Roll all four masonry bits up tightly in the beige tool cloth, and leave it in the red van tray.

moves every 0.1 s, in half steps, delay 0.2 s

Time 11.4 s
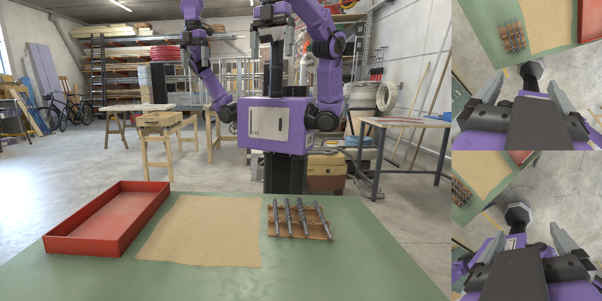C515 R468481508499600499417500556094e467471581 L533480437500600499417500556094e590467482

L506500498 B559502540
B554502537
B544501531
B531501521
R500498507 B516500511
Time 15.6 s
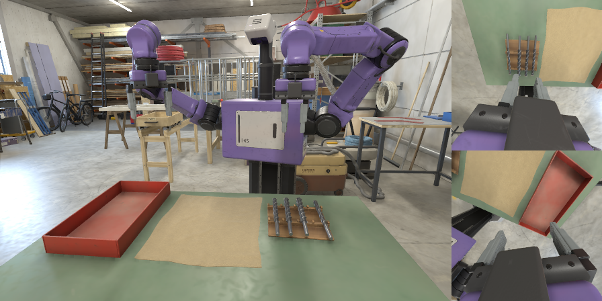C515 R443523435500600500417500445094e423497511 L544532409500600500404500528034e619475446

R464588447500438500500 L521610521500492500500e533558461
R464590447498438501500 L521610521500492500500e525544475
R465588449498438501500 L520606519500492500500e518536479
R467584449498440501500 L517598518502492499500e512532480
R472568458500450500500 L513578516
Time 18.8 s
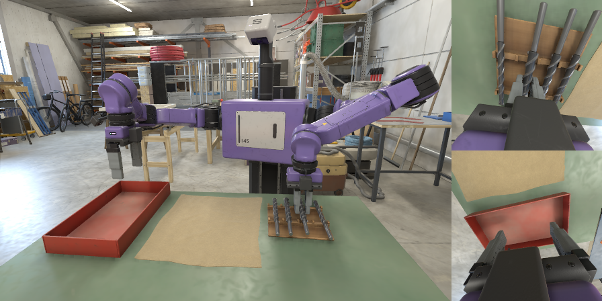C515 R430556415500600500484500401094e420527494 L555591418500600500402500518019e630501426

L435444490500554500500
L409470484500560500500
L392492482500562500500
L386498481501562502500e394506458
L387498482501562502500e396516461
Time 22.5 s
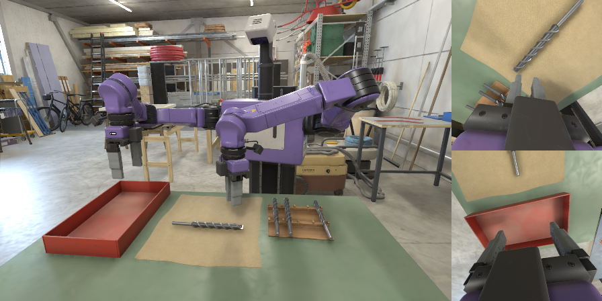C515 R430556415500600500484500401094e420527494 L506579411499600500456500590023e587502416

L595498518501436497500e580470524
L595498518501436497500e580474529
L593498519502436499500
L590498519502438499500
L580498517502444499500
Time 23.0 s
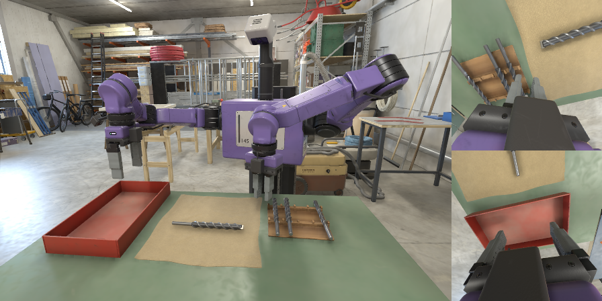C515 R430556415500600500484500401094e420527494 L527578415500600499417500556023e606494421

L564498512501456497500
L542500509501472497500e537500516
L521500504501486497500
hold
hold
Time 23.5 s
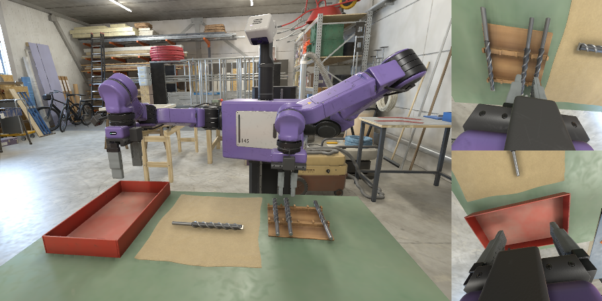C515 R430556415500600500484500401094e420527494 L544577418499600500402500520023e621491428

hold
L501528502
L502556503
L503572505
L500566504e485522476
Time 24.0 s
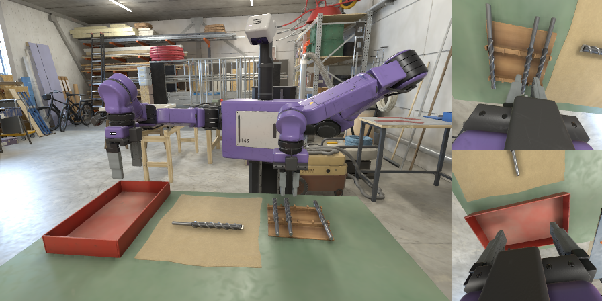C515 R430556415500600500484500401094e420527494 L544579418500600500402500518023e622492428

L501550502
L501534502
L500518500
hold
hold
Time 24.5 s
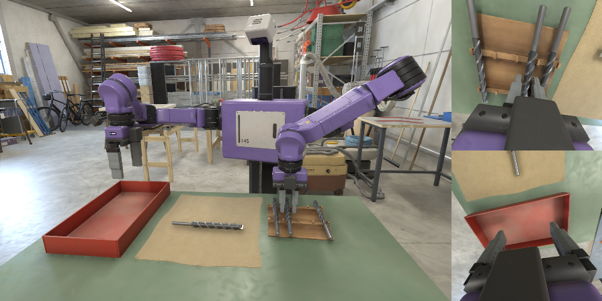C515 R430556415500600500484500401094e420527494 L545592419500600500402500518023e618496423

L500500500500498500477
hold
hold
hold
hold
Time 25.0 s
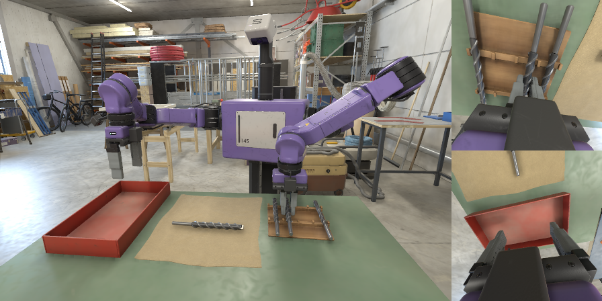C515 R430556415500600500484500401094e420527494 L545593419500600500401500517017e617496423

hold
L500474500
L498448501500504500500
L487426498500520500500e517484518
L473424492500540500500e501492506
L445444480500554500500
L421470468500560500500
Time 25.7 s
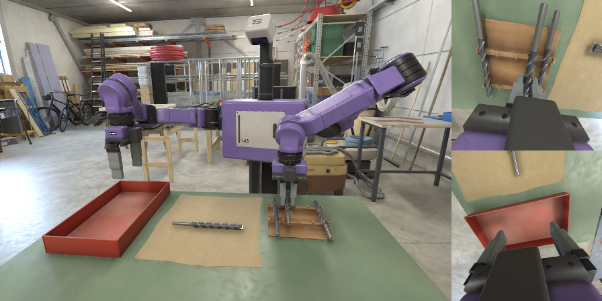C515 R430556415500600500484500401094e420527494 L544584419500600500403500524017e619494425

L405492466500562500500
L400498464501562502500e413524463
L401498466499562503500e415532467
L401498466499562503500e416536471
L401498466499564503500e414538477
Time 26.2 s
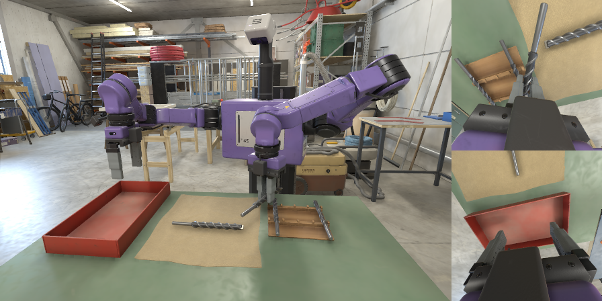C515 R429556415500600500484500401094e420526494 L525579412501600501425500567017e605495420

L400500464498564501500e412542482
L400500464498562501500
L403502465498562501500
L406512467499562503500
L415528470499562503500
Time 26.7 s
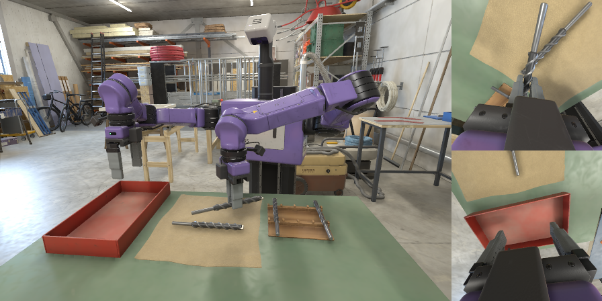C515 R430556415500600500484500401094e419527494 L502579404501600501467500594017e585504415

L442550477499558503500
L470564487498550501500e469560494
L491570496498532501500
L500562500
L502546499
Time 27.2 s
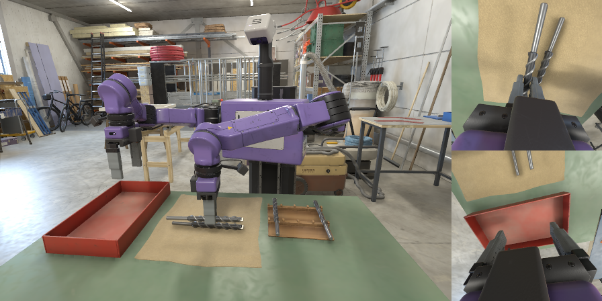C515 R429556415500600500484500401094e419526494 L487588399501600501512499599017e568517415

L500530500498500501500
L500514500
hold
hold
hold
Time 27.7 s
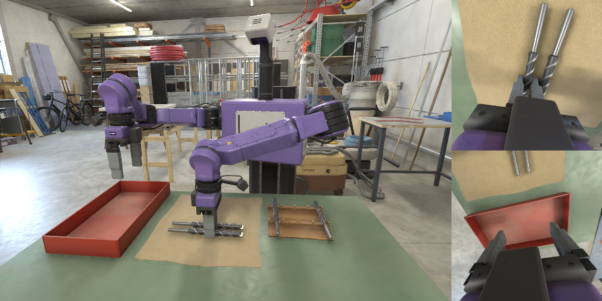C515 R429556415500600500484500401094e420526494 L487597399500600500515500599017e567522414

hold
L501500502500500500510
L501500502500500500504
L500496500
L500472500500496500500
L503444501500490500500
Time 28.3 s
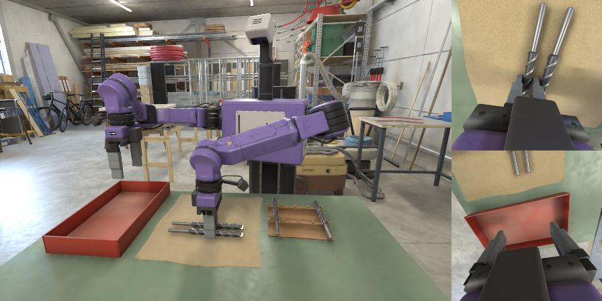C515 R430556415500600500484500401094e420526494 L487597399500600500515500599021e568522414

L518418504500474500500e526452502
L539412508500456500500e544440501
L574432514500442500500e576436497
L605462520502436499500e601440497
L624486522502434499500e616450500
